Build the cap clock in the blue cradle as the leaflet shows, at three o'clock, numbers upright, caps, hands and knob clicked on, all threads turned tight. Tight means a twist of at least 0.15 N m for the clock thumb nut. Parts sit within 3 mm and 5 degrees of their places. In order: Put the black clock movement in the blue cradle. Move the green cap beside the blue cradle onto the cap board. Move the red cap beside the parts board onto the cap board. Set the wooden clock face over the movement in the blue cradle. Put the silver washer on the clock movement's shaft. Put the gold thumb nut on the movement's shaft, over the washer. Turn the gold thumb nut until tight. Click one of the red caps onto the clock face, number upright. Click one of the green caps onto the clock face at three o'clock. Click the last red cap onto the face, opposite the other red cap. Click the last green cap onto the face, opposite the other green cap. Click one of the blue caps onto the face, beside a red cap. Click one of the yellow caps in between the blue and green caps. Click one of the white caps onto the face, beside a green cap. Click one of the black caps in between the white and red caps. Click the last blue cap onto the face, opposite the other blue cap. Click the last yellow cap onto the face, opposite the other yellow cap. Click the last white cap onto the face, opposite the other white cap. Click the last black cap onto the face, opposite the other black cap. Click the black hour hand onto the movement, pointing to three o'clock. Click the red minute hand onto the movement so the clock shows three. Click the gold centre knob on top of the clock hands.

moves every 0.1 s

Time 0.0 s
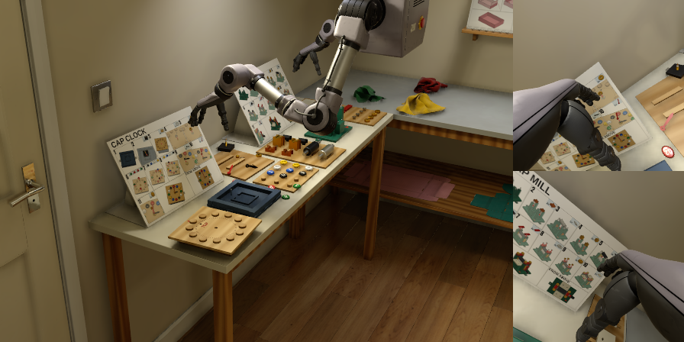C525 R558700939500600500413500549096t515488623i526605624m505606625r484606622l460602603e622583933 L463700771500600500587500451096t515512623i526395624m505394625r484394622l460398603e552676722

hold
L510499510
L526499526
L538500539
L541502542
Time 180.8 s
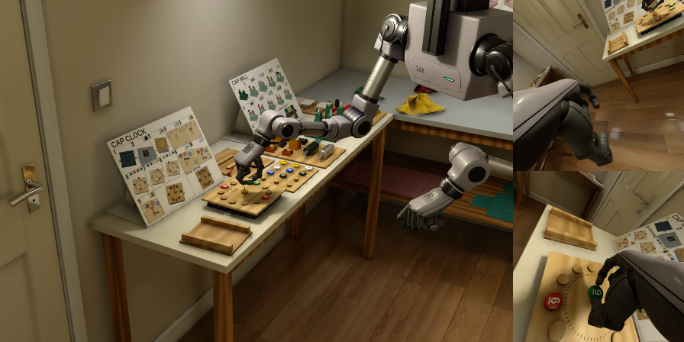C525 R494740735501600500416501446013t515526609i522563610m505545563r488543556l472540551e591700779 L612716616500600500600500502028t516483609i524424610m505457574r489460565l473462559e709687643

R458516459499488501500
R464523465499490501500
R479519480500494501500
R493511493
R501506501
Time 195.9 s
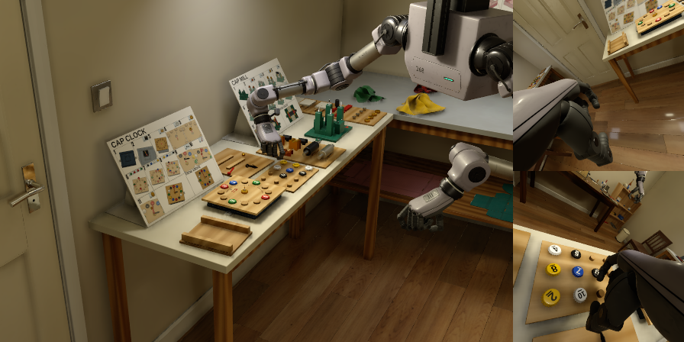C525 R518745802501600498544497410022t515521608i523572610m505544574r489540566l473538559e579674835 L612716616500600500600500501028t516483609i524424610m505457574r489460566l473462559e710687643

R533516539498485499500
R526518530499488499500
R514513515
R503507504
hold
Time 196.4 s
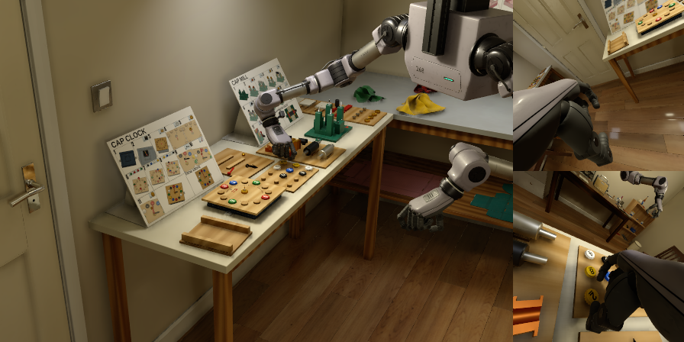C525 R529752814503600496558495419022t515521608i523572610m505544574r489540566l473538559e583673839 L612716616500600500600500502028t516483609i524424610m505457574r489460566l473462559e709687643

hold
R500500500
hold
R500502499
R500505499
R500508499
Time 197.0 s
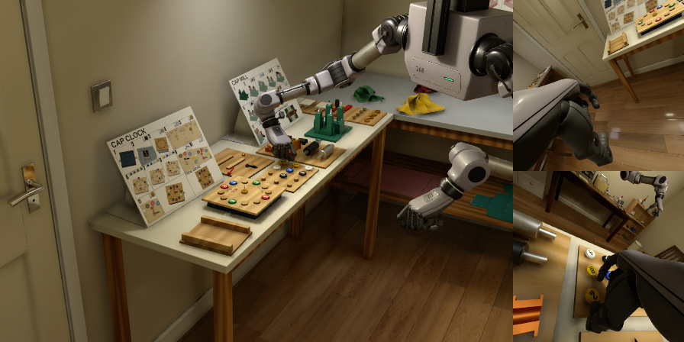C525 R529753814503600496558495419022t515521608i523572610m505544574r489540566l473538559e583674838 L612716616500600500600500502028t516483609i524424610m505457574r489460566l473462559e709687643

R499510500
R500509500t500503500i500497500
Rt500505500i499495500
Ri500495500
Ri500495500
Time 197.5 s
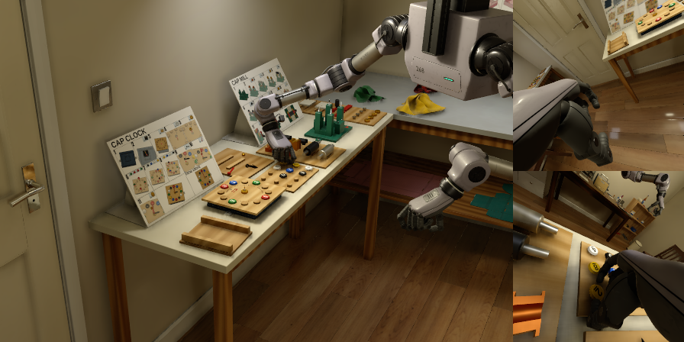C525 R529756814503600496558495419016t515525608i523568610m505544574r489540566l473538559e582676835 L612716616500600500600500502028t516483609i524424610m505457574r489460566l473462559e709687643

Ri500495500
Rt500501500i500495500
Rt500498500i500499499
Rt501502499i500497498m500500498r500500499l500500499
Rm500500497r500500497l500500497
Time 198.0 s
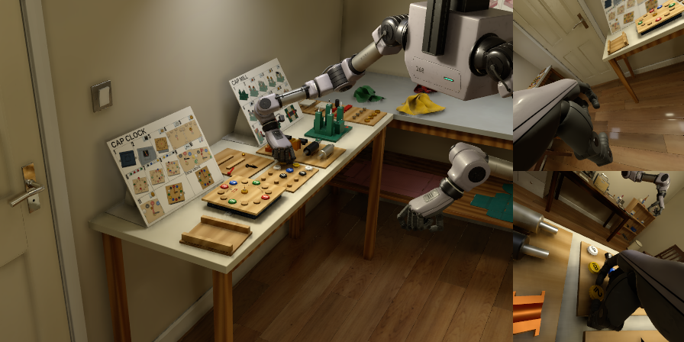C525 R529756814503600496558495419014t515524608i522564609m505544574r489540566l473538559e583676836 L612716616500600500600500502028t516483609i524424610m505457574r489460565l473462559e709687643

Rt501505499i500496499m500500497
Rt500504499m500500497r500500497
Rm500500497r500501497l500501498
Rt500505499i500495499m500500497
Rt501504499i500496499m500500497r500501498l500501498
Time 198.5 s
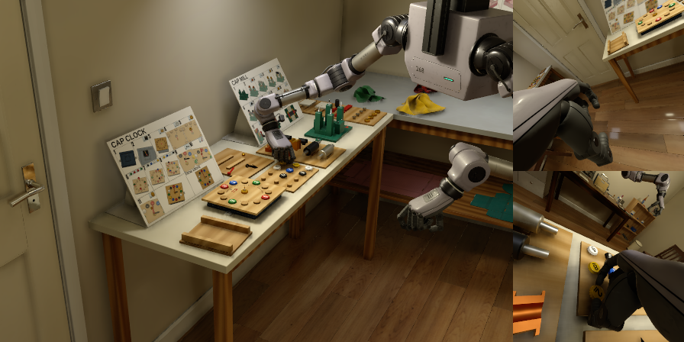C525 R529756814503600496558495419013t515526608i522564610m505544569r488541561l473539555e582676836 L612716616500600500600500502028t516483609i524424610m505457574r489460565l473462559e709687643

Rm500500497r500501498l500501498
Rt501505498i500495498m500500497r500501497l500501498
Rt501506498i500494498m500500497l500501498
R500500500t501507498i500493497m500501498r500501498l500501498
R498494497500501499500t501508497i500492496m500501498
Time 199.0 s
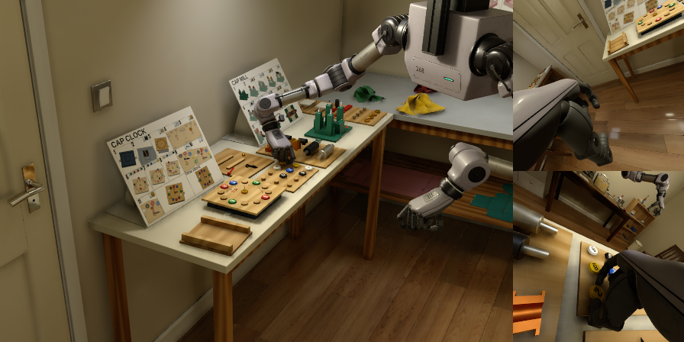C525 R529756814503600496558495419013t515526608i522564610m505544564r488543557l472540552e582676836 L612716616500600500600500502028t516483609i524424610m505457574r489460565l473462559e709687643

R494481492500503499500t501507498i500493497r500500499l500500499
R486472482500507500500t501504498i500496498r500500499
R477474468500513500500
R470483457500518500500t501505498i500495498
R467489452500520500500t501504499m500500501r500500501
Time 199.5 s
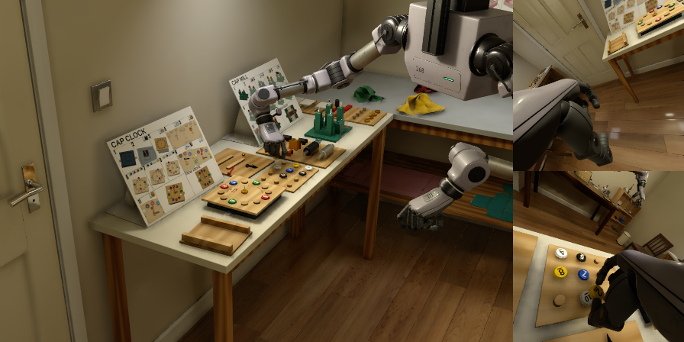C525 R519745801503600496542495409013t515526608i522564610m505545563r488543556l472540551e580674835 L612716616500600500600500502028t516483609i524424610m505457574r489460565l473462559e709687643

R467493453500519500500l500500501
R466496452499520501500
R465498451499520501500t501505498i500494497
R466500452500520501500t501506498i499493497m500500499r500500499l500500499
R466504452500519501500t501507497i499492496
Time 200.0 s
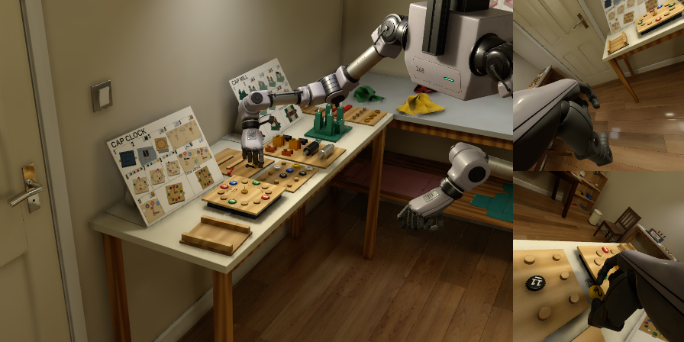C525 R501743775502600495507495400013t515526608i522564610m505545564r488543557l472540552e573683817 L612716616500600500600500502028t516483609i524424610m505457574r489460565l473462559e709687643

R468511454500519501500t501508497i499491496
R475513463501515501500
R487511481501508501500
R497507496t502508497
Rt502507497i499493496
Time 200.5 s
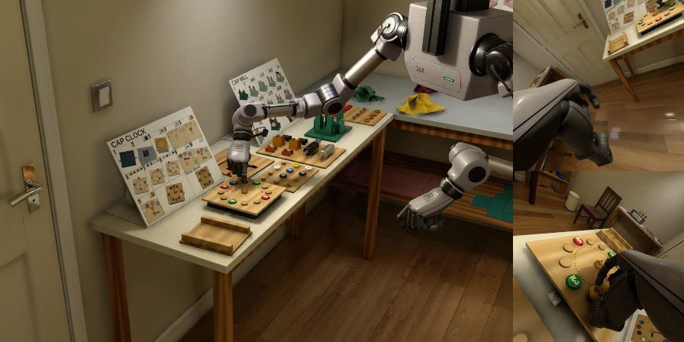C525 R491748760501600495486495401013t514526608i522564610m505545563r488543556l472540551e569686800 L612716616500600500600500501028t516483609i524424610m505457574r489460566l473462559e709687643

Rt502504499i500495498
R500500500t502503499i500496498
Rm500500501r500500501l500500501
R500501501500502500500r500499501
R500503501499507498500m500500502
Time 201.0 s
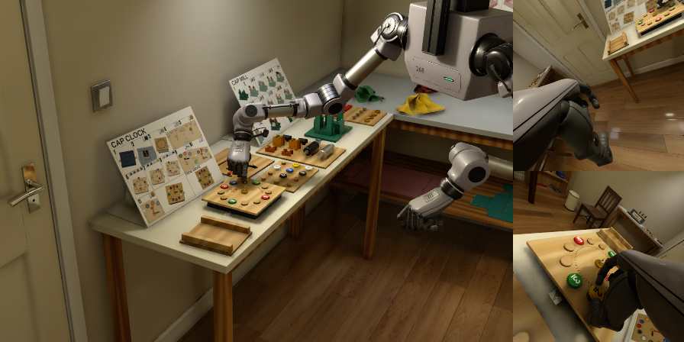C525 R491748761500600495485495401013t516526609i522564610m505545564r488543557l472540552e570686800 L612716616500600500600500502028t516483609i524424610m505457574r489460566l473462559e709687643

R501505501499508497500
R501506501
R501506500
R500506500
R500506500
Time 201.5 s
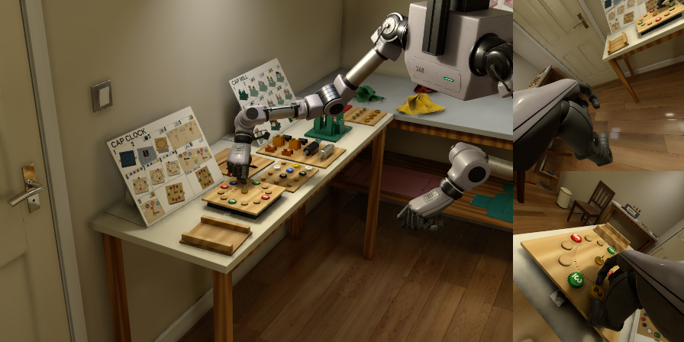C525 R491751761502600494478494403014t516526608i522564609m505545565r488542557l472540552e570687800 L612716616500600500600500502028t516483609i524424610m505457574r489460565l473462559e709687643

R501508500t500504498i500495498
R501509500t500505498i500494498m500500499
R500500500t500506498i500493498m500500498r500501499
Rt500507498i499492498l500500499
hold
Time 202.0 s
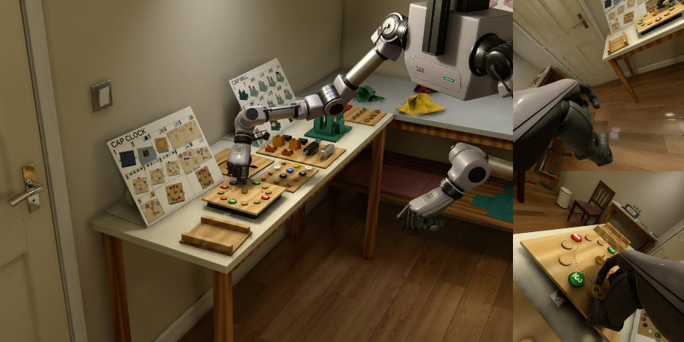C525 R491751761502600494478495403014t516526608i522564609m505545563r488543556l472540551e570687800 L612716616500600500600500502028t516483609i524424610m505457574r489460565l473462559e709687643

hold
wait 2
R500501500500494500500i499492497
R501500500500489500500t500508497i499491496
R501500500500492500500
Rt500508497
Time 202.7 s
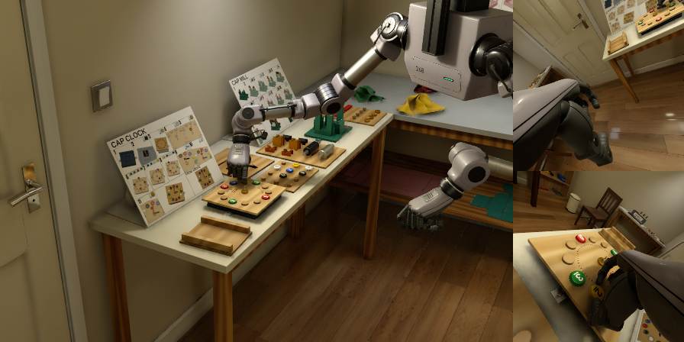C525 R491751761503600494487494401014t516526608i522564609m505545563r488543556l472540551e568685798 L611716616500600500600500502028t516483609i524424610m505457574r489460565l473462559e709687643

R500501500500499500500
hold
hold
R500501501500506500500
R500501501500511500500
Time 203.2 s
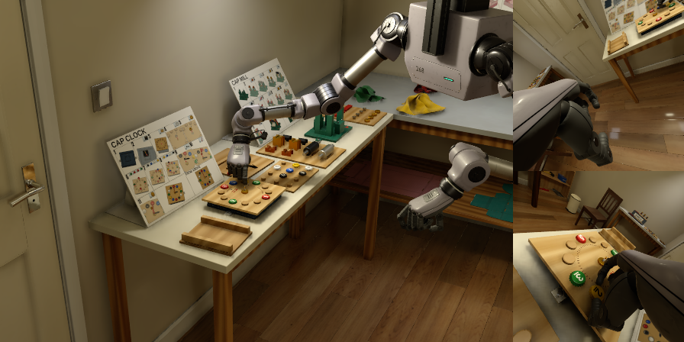C525 R491751761503600494485494401013t515526608i522564609m505545563r488543556l472540551e568686799 L611716616500600500600500501028t516483609i524424610m505457574r489460565l473462559e709687643

R500500501500509500500
hold
Rt503507498i499492497m500500499
Ri499491497
Rt503506498i500493497
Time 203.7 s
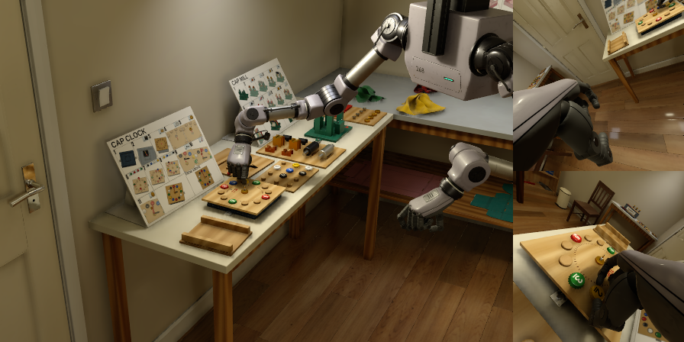C525 R492751761502600493477494403013t514526608i522564609m505545563r488543556l472540551e571687801 L612716616500600500600500502028t516483609i524424610m505457574r489460565l473462559e709687643

R500501500t501502499i500498499m500500501
Rt499500500i500501500m500500501
Rt499499500
Rt499498500i500501500
Ri500502500
Rt500496500i500504500
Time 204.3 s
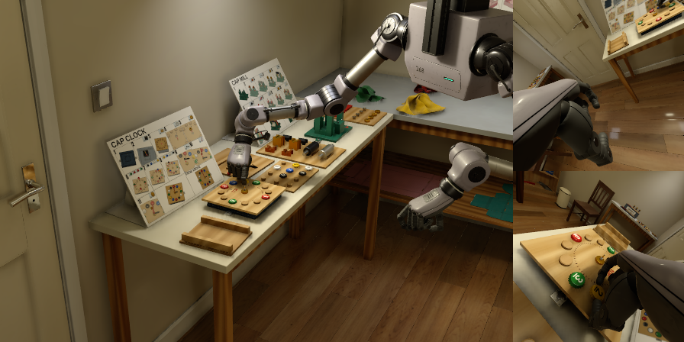C525 R492751761502600494477494403016t514524608i523566609m505545563r488543556l472540551e571687801 L612716616500600500600500502028t516483609i524424610m505457574r489460565l473462559e709687643

Ri500505500
Rt501498500i501504500m500499504r500499503l500499503
Rm500500506r500499505l500499504
Rt501500500m500500506r500499505l500499504
Ri500501500m500500506r500499505l500499505
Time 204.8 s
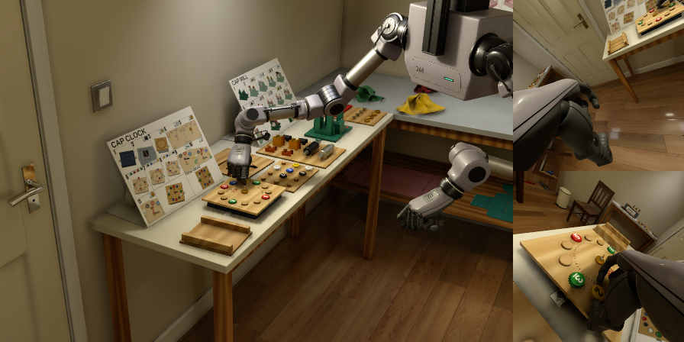C525 R492751761502600494477494403021t514521608i523570609m505544569r488542561l473539555e571687801 L612716616500600500600500502028t516483609i524424610m505457574r489460565l473462559e709687643

Rm500499505r500499505
Rr500499504l500499503
Rl500499502
Rm500500501
R501498501500501500500
R505491505500507500500t501501500
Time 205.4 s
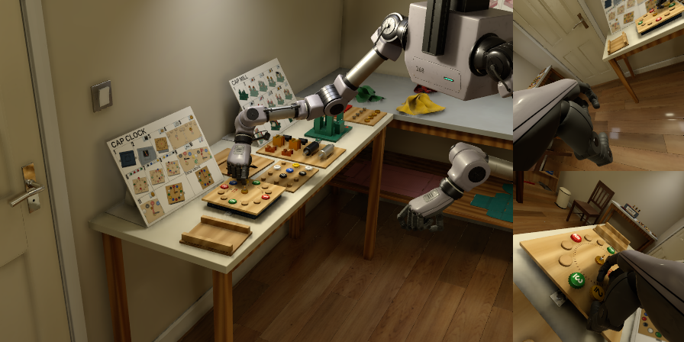C525 R492751761502600493477494403021t515521608i523571609m505543574r489540566l473537559e571687801 L612716616500600500600500502028t516483609i524424610m505457574r489460566l473462559e709687643

R512484510501514500500t501500500
R522486515501523500500
R528491518501530500500i500501500
R532495520501533500500
R532496520500534500500t500499500
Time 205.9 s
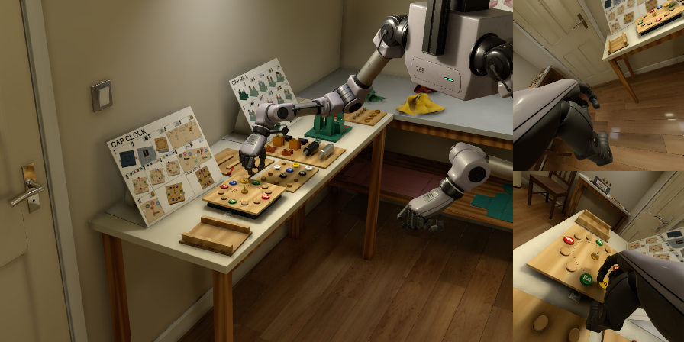C525 R503745769500600496438496422021t516521608i523572609m505543574r489540566l473537559e591691821 L612716616500600500600500501028t516483609i524424610m505457574r489460566l473462559e709687643

R531498520500534500500
R531499521501534500500
R531499520501534500500
R531500521501535500500
R531501521501535500500
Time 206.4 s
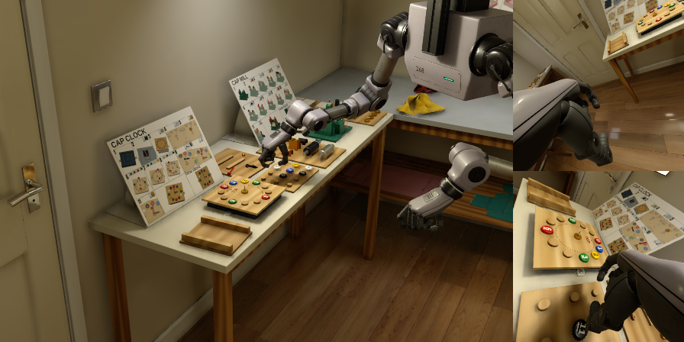C525 R518743779498600496406497467022t516521608i523572609m505543574r489540566l473537559e615693829 L611716616500600500600500501028t516483609i524424610m505457574r489460565l473462559e709687643

R530502521501534499500
R531502521501535499500
R531503522502535499500
R531504521502534499500
R530504521501534498500
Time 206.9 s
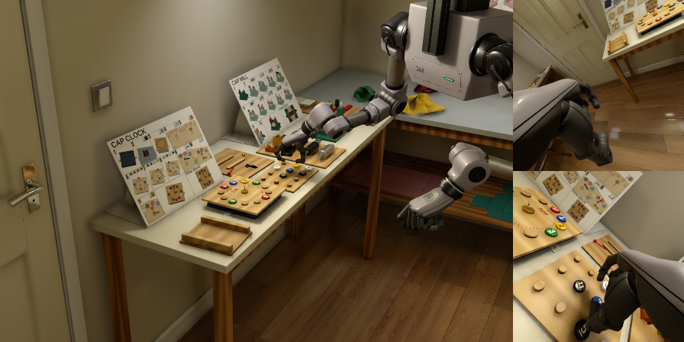C525 R535744791498600499406498535022t516521608i523572609m505543574r489540566l473537559e632695823 L612716616500600500600500502028t516483609i524424610m505457574r489460565l473462559e709687643

R531505521501535498500
R531508522501535498500
R531513521501534498500
R528517519501531499500
R518515512501520499500
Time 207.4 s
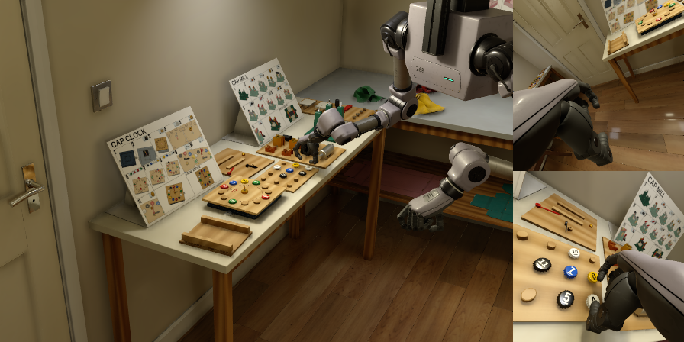C525 R550748801499600499439500579022t516521608i523572609m505543574r489540566l473537559e640697817 L612716616500600500600500502028t516483609i524424610m505457574r489460565l473462559e709687643

R507510505
R500504501
hold
hold
hold
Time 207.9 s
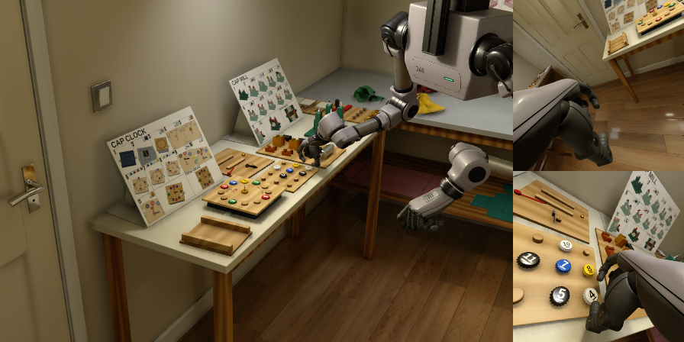C525 R553752803500600500449500586022t516521608i523572609m505543574r489540566l473537559e640697816 L612716616500600500600500502028t516483609i524424610m505457574r489460565l473462559e709687643

R500504500
R500508500
R500510500
R500509500t500502500i500499500
R500506500t500505500i500495500
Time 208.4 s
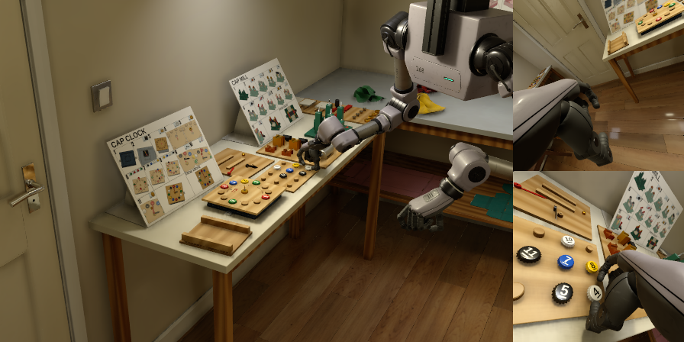C525 R553756803500600500449500586021t516521608i523572609m505543574r489540566l473537559e640698815 L612716616500600500600500502028t516483609i524424610m505457574r489460565l473462559e709687643

Rt500505500
Ri500495500
Ri500495500
Ri500495500
Rt500498500i500499500
Rt500501499i500498499m500500499l500500499
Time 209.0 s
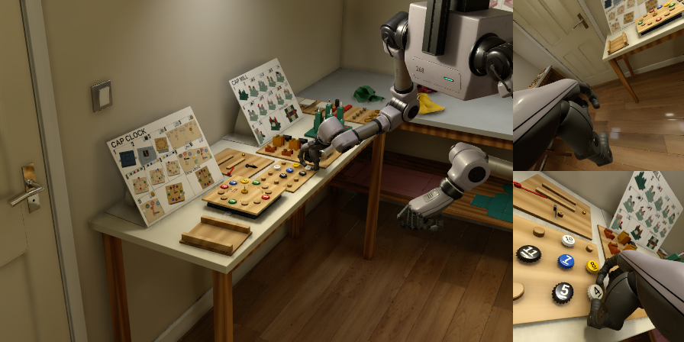C525 R553756803500600500449500586014t516525609i522565610m505543574r489540566l473537559e640698815 L612716616500600500600500502028t516483609i524424610m505457574r489460565l473462559e709687643

Rt500503498i500498498m500500497r500500498l500500498
Rt500504499i499495499r500500497l500500497
Rm500500497
Ri500495499m500500497r500500497l500501498
Rt501504499
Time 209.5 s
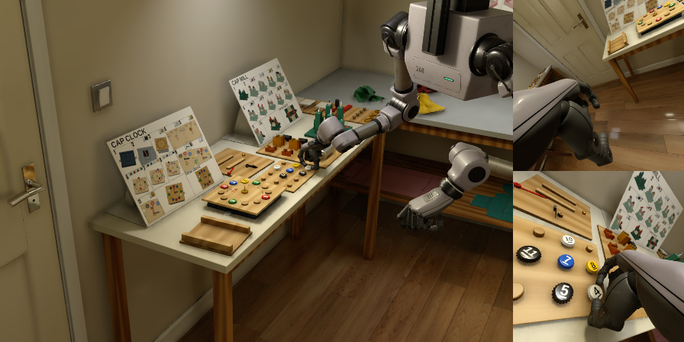C525 R553756803500600500449500586013t515526608i522564610m505544570r489541563l473538556e640698815 L612716616500600500600500502028t516483609i524424610m505457574r489460565l473462559e709687643

Rm500500498l500501499
hold
hold
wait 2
R500498499500501500500
R496486494500502500500
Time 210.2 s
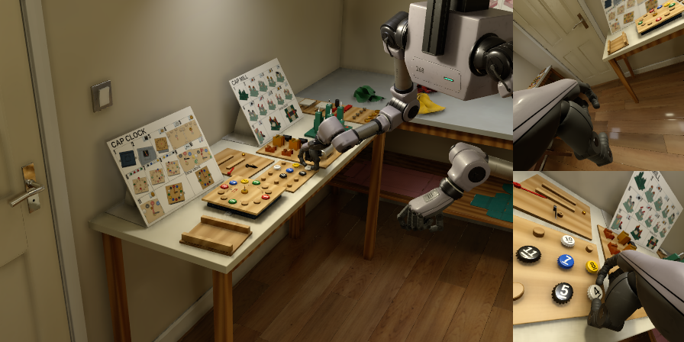C525 R553756803500600500449500586013t515526609i522564610m505544568r489541561l473539555e640698815 L612716616500600500600500502028t516483609i524424610m505457574r489460565l473462559e709687643

R489474487500505500500
R477473474500509500500m500500499r500501499l500500499
R467479461500514500500t501507498i500493497r500501498l500500498
R463487454500516500500i500492497m500501498r500501498l500501498
R462491454500516499500
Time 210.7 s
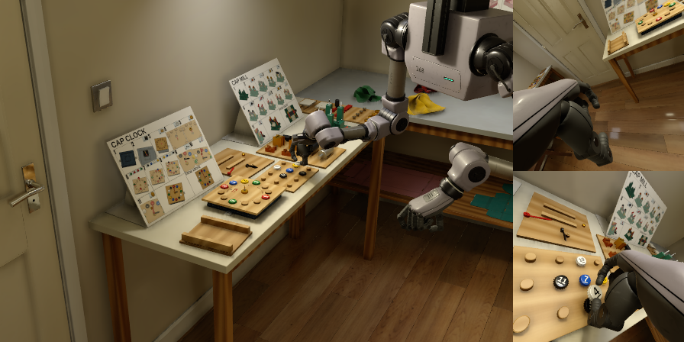C525 R540745788500600500466500594013t515526609i522563610m505544567r488542559l473539554e625705795 L612716616500600499600500502028t516483609i524424610m505457574r489460565l473462559e709687643

R462494454500516499500t501509497i499491496m500501497r500501498l500501498
R461496454500517500500
R461499453500517500500
R462502455500516500500t501510496m500500498r500500498
R463508455500516500500
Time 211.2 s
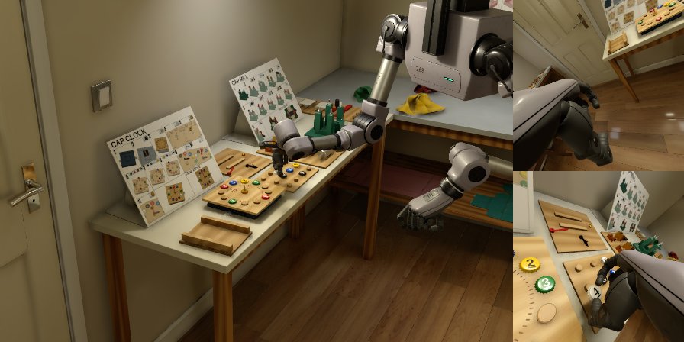C525 R520743763501600500497500600013t515526609i522563610m505545564r488542557l472540552e597700766 L612716616500600499600500502028t516483609i524424610m505457574r489460566l473462559e709687643

R466512460500514501500
R480511474500509501500
R494508492
hold
hold
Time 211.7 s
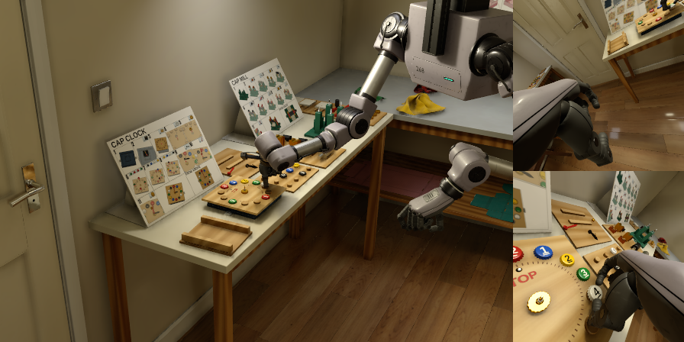C525 R511748752500600501511499599013t514526609i522563610m505545563r488542556l472540552e584692755 L612716616500600500600500502028t516483609i524424610m505457574r489460565l473462559e709687643

hold
hold
hold
hold
R500501500500500498500t503510496r500501500l500501499
R500503500502501496500
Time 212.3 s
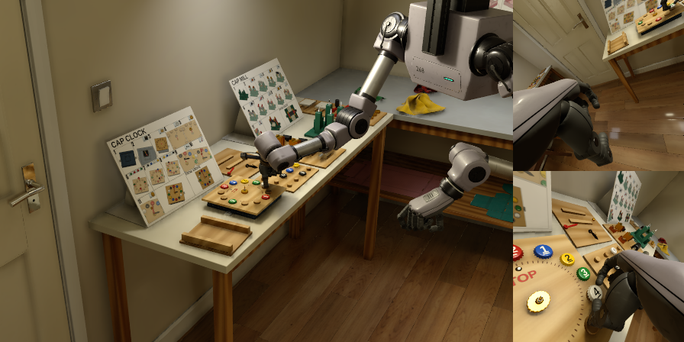C525 R511748752501600500511500599013t514526609i522563610m505545563r488543556l472540552e583692756 L612716616500600500600500502028t516483609i524424610m505457574r489460565l473462559e709687643

R500503500502502496500
R500504500
R500506501
R500506500
R500506500
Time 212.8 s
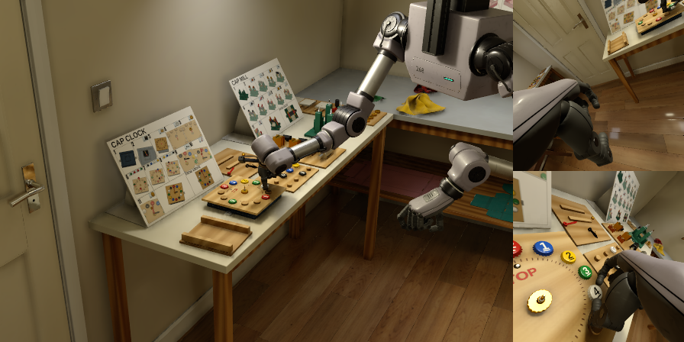C525 R511750752504600502512497599013t515526608i522564610m505545563r488543556l472541551e581690754 L612716616500600500600500502028t516483609i524424610m505457574r489460565l473462559e709687643

R501508500
R500500500
R500499501
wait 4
Rt503509497
Rt501504499i499495498
Rt500500499i500501500
Rt500499500
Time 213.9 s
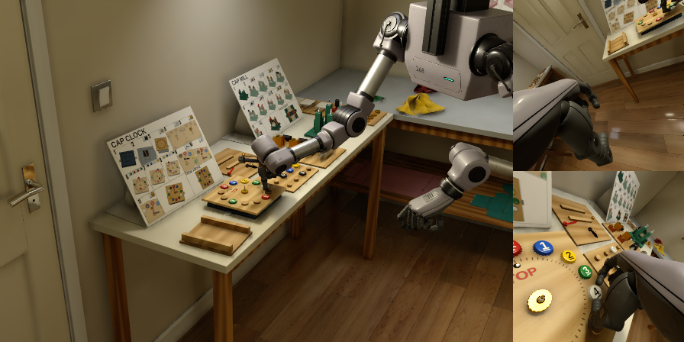C525 R511750752504600502512498599013t515526609i522563610m505545563r488543556l472541551e581690754 L612716616500600500600500502028t516483609i524424610m505457574r489460565l473462559e709687643

R500500500501500500500t500499500
Rt500498500i500502500
Rt500498500i500502500
Rt501495500i501507500m500499504r500498504l500498503
Rt501497500m500499506r500497506l501497505
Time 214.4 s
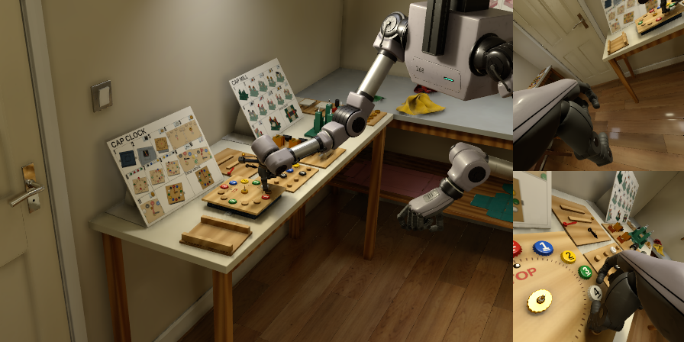C525 R511750752504600503512497599020t515521609i523569610m505544565r488542558l472539552e581690754 L612716616500600500600500502028t516483609i524424610m505457574r489460565l473462559e709687643

Rt500499500m500500507r500497507l501498506
Rt500501500i500501500m500500506r500499505l500499505
Rm500500505r500500504l500500504
hold
Rm500500502
Rr500500501
Rm500500501
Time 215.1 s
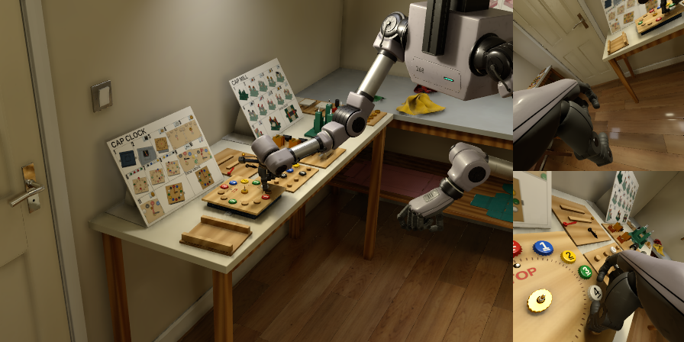C525 R511750752504600503512497599021t515522609i523571610m505544574r489540566l473538559e581690754 L612716616500600500600500502028t516483609i524424610m505457574r489460565l473462559e709687643

hold
R504494504500496500500
R510485511499489500500
R518484520499479501500t500499500i500501500
R525490529499470501500i500500499
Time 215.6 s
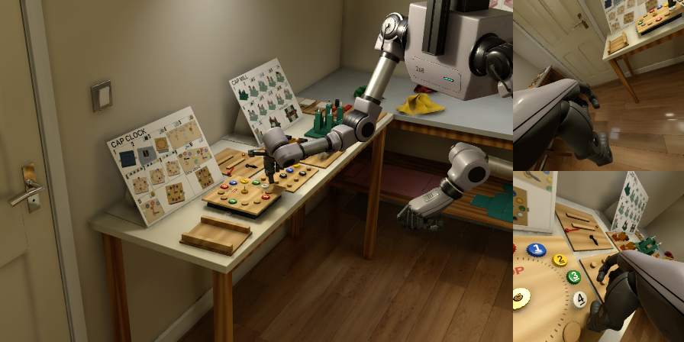C525 R516745758503600502490498600021t515521609i523572610m505544574r489540566l473538559e590696760 L611716616500600500600500501028t516483609i524424610m505457574r489460566l473462559e709687643

R531496534499465501500i500501500
R532499536499464501500
R531500535500464501500i500501500
R530501534499464501500
R530503535499464500500
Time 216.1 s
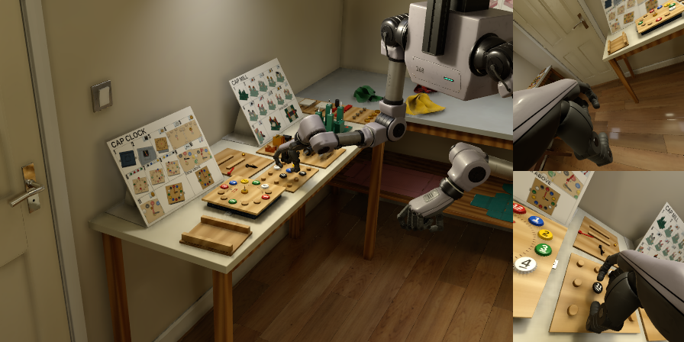C525 R531745774501600502435499576022t515521609i523572610m505544574r489540566l473538559e622706785 L611716616500600500600500501028t516483609i524424610m505457574r489460565l473462559e709687643

R530505534499465500500
R528510532499465501500
R529516532498466500500
R522517524498476500500
R510511511499489500500
